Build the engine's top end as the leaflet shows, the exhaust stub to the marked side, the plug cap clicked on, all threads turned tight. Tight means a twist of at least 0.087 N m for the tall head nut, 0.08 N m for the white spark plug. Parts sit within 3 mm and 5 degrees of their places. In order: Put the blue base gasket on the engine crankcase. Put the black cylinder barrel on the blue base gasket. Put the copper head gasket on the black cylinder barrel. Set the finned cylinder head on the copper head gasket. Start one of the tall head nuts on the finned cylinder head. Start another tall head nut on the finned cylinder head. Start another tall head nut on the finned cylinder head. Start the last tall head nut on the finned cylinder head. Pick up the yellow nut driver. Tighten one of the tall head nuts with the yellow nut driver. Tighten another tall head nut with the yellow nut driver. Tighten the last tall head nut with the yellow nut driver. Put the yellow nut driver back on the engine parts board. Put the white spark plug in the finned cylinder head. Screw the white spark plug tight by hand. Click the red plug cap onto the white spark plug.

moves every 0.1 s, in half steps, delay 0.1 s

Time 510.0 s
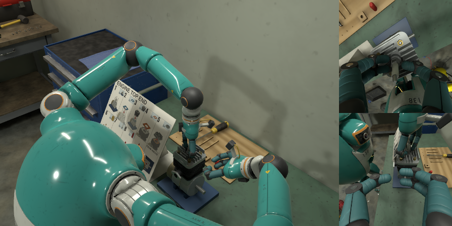C537 R534685419442556559571500570015t500483629i512516630m488516631e540643316 L518702449500600500521500402023t500521630i512481631m488481631e467630504

L501500502499388498500
L502498501499388498500
L500500500498388499500
L500498500498388499500e494468479
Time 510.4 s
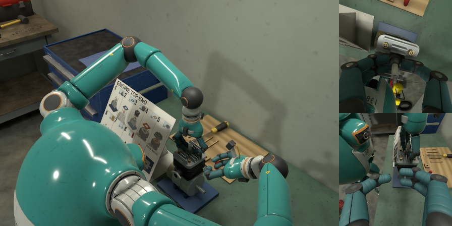C537 R534685419442556559571500570015t500483629i512516630m488516631e541644315 L518702450501600500586499449023t500521630i512481631m488481631e466624501

L500500500498388499500
L500498500499388498500t500495500i500505500m500504500
L500500500499388498500m500505500
L500498500498388499500t500495500i500506500m500505500
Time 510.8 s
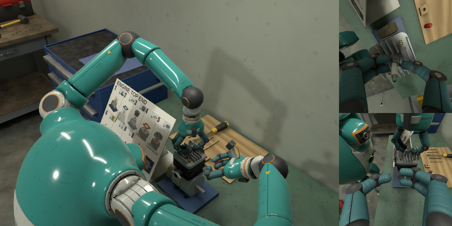C537 R534685419442556559571500570015t500483629i512516630m488516631e541644315 L518702450500600500596499529019t500518630i512483631m488482631e465618497

L500500500498388499500t500497500i500506500m500505500e493466469
L500500500498394499500t500497500i500506500m500505500
L500500500500434500500t500497500i500500499m500505500
L500500500500476500500t500502499i500499499m500505500
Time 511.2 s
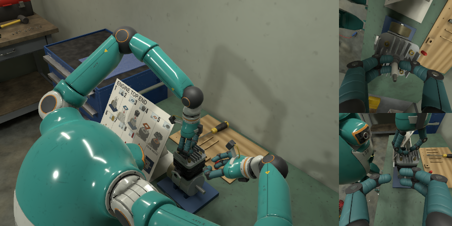C537 R534685419442556559571500570015t500483629i512516630m488516631e541645315 L518702450500600500548500588010t500515630i512488632m488488631e463611491

Lt500500499i500502499m500501500
L500500500500502500500t500496497i500505498m500502498
Lt500493496i500507497m500504497
hold
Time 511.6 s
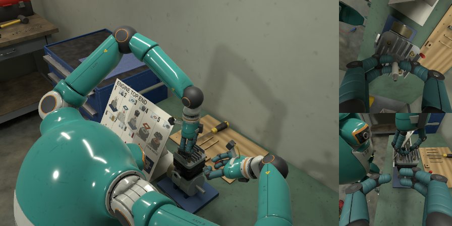C537 R534685419442556559571500570015t500483629i512516630m488516631e541645315 L518702450500600500544500590009t500515629i512487631m488490631e463610490

Lt500494497i500507497
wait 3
L502500501500542500500
L502500501502584501500
L502500501502600501500
